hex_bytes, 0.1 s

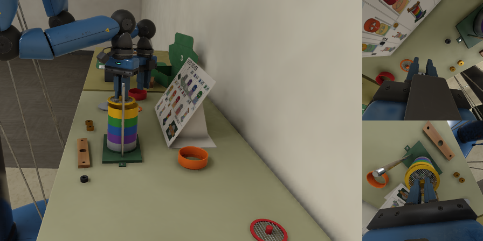R -164 313 923, 0 100 0, -95 0 30, 14. L -123 355 1186, 0 100 0, -66 0 -75, 22. Base. Camera 513, 4 38 92, 100 -9 0

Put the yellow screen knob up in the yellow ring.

7F27F7810800800800FFF800800800800800800C3A800800800
